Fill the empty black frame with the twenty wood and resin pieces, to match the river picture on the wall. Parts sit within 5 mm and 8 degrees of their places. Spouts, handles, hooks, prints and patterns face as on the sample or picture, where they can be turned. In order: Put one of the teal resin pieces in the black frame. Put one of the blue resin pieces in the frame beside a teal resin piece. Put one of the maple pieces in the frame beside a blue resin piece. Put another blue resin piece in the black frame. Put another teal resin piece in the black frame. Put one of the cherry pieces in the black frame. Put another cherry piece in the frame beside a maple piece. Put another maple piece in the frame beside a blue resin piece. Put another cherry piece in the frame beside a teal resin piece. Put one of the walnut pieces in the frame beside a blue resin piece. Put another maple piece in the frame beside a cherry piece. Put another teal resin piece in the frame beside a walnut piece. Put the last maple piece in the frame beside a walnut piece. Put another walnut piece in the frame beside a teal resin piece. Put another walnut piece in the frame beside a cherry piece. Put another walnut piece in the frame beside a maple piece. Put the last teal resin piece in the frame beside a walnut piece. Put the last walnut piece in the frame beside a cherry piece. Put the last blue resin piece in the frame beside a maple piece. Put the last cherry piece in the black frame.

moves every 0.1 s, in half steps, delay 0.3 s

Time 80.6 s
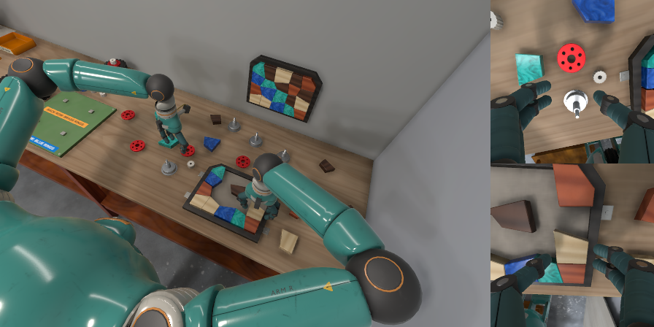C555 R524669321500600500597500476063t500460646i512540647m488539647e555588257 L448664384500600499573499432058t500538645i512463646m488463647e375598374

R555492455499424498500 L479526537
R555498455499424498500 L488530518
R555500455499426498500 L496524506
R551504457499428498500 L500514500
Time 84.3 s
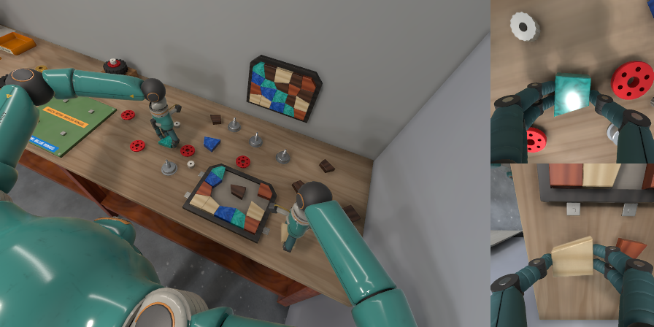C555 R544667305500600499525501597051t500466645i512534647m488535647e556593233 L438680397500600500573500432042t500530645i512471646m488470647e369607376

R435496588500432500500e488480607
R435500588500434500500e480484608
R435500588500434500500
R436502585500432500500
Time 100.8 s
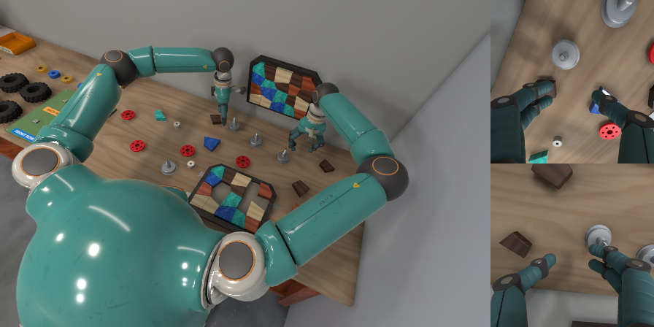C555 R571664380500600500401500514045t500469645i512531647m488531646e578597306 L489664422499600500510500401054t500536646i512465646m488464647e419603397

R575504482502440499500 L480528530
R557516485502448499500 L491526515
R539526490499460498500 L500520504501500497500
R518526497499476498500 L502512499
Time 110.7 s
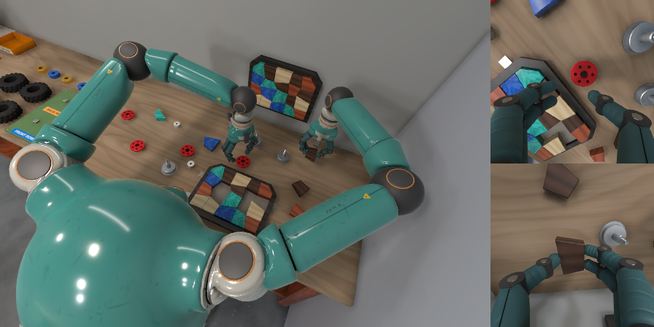C555 R574662375500600501410500544029t500476645i512523647m488522646e580595300 L507664372500600500589500546042t500530645i512471646m488471646e436591387

B466518501
B456523501
B452525501
R497500499499500498500 B453525500
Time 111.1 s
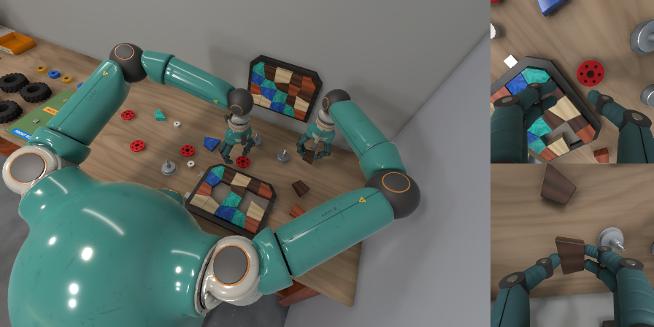C555 R568662370500600501410499544029t500476645i512523647m488522646e573595295 L501664368499600500589501546042t500530645i512471646m488471646e429591382

B459522500
B470516501
B484508501
hold
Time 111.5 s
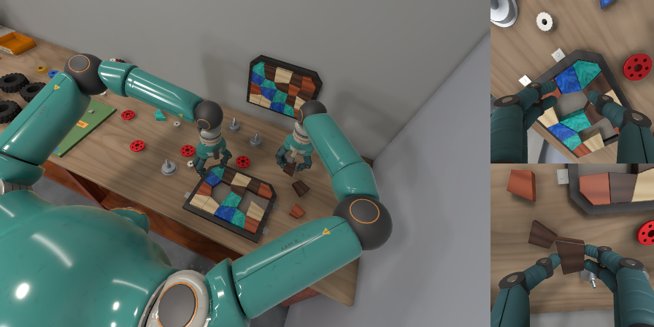C555 R548661355501600501410500544029t500476645i512523647m488522646e555595281 L482664353500600500589500546042t500530645i512471646m488471646e411591368

Rm500492497
hold
hold
hold
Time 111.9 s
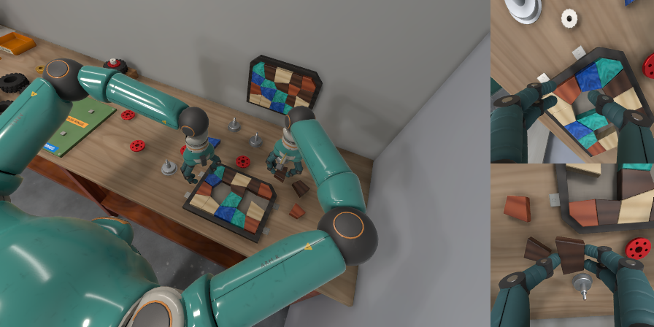C555 R545662353501600501410500544029t500476645i512523647m488522646e551595279 L478664350500600500589500546042t500530645i512470646m488471646e407591365

hold
hold
R490500491 L491500515
R473500477 L480500530
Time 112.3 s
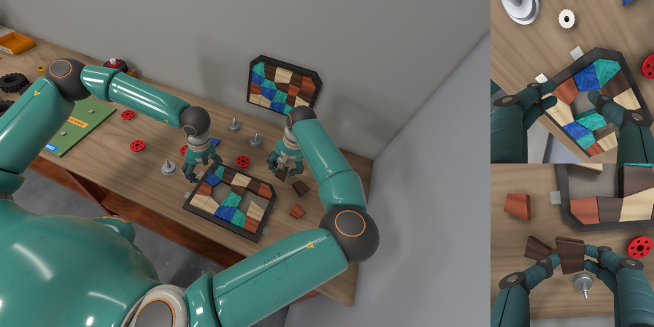C555 R545661353501600501410500544029t500476645i512523647m488522646e551595279 L478664350500600500589500546042t500530645i512470646m488471646e407591365

R454498463 L465500551
R439500452 L454500567
R428500441 L445500582
R422502437e507486469 L441500588
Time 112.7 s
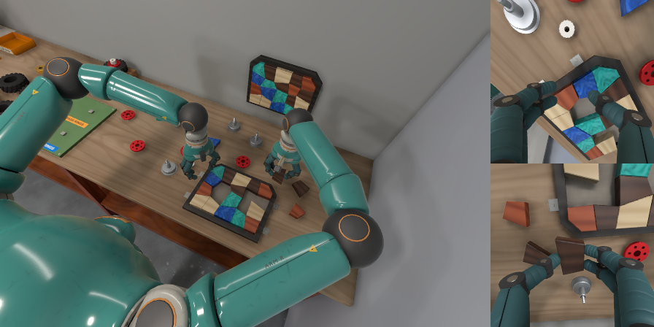C555 R540662348501600501410501544029t500476645i512523647m488522646e552594275 L474664357500600500589500546042t500530645i512470646m488471646e402592367

R422506437e502486473 L439500588
R430514441e502494484 L441500588
R447532455e501504497 L439504588
R467536473 L443496591502500499500
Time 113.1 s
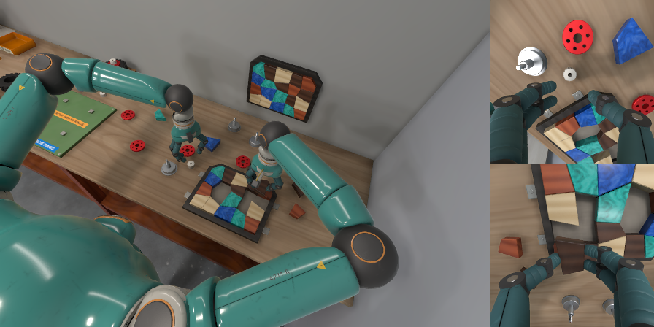C555 R523662336501600502410500544029t500476645i512523647m488522646e554591268 L462663375500600500589500546042t500530645i512470646m488471646e389593372

R483536485 L442500589
R494528496 L439502588
R500514500 L439500588
R500504500 L441500588
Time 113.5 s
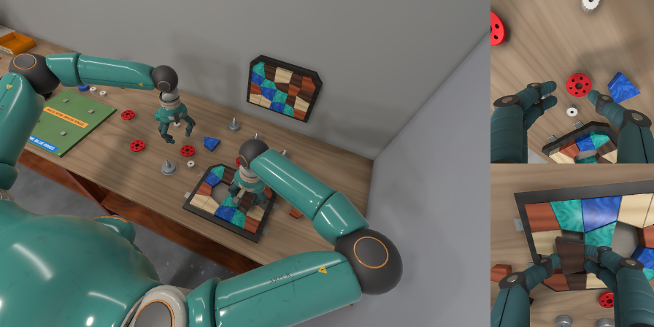C555 R514669328501600501410500544029t500476645i512523647m488522646e554593268 L449664394500600499589500546042t500530645i512470646m488471646e378596374

L442500589
L442500589
L443502587
L446504579
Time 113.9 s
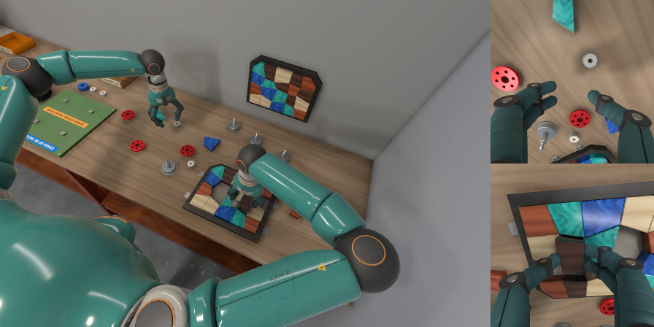C555 R514671328501600501410500544029t500476645i512523647m488522646e554594268 L436664414500600499589500546042t500530645i512470646m488471646e373599375

L455514564
L470524547
L484528524
L495524509
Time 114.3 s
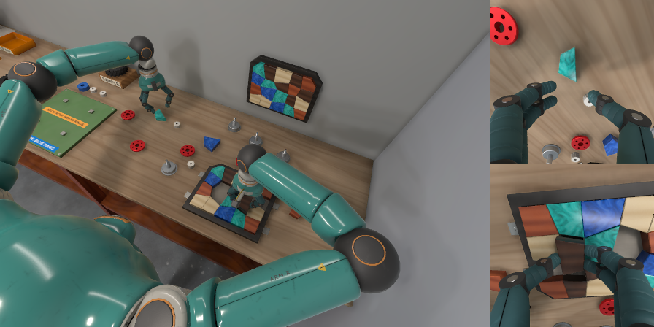C555 R514671328501600501410500544029t500476645i512523647m488522646e554594268 L424665431500600499589500546042t500530645i512470646m488471646e374603376

L499514503
hold
hold
hold
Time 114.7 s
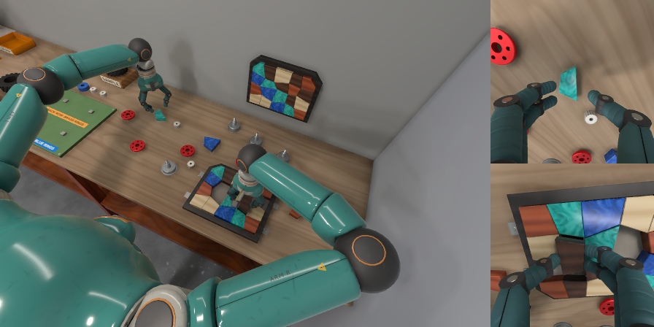C555 R514671328501600501410500544029t500476645i512523647m488522646e554594268 L422670434500600499589500546042t500530645i512470646m488471646e376607377

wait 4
R497506499 L495510498
R496512500 L488522496502500499500t500497500i500503500m500502500
R496512500 L490532496i500502500
R498510501 L495532498i500502500e492506501
R500508500 L497530499t500497500i500502500m500502500
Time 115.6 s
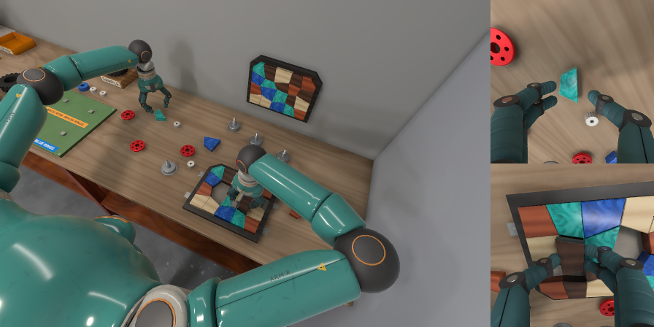C555 R514672328500600501410500544029t500476645i512523647m488522646e554594269 L421673434500600500589500546042t500530645i512471646m488471646e373607377

L500520500t500494498i500505499m500505499
L501512502t500496500i500504500m500504500
Lt500496500i500504500m500504500
Lt500498501i500503501m500503501
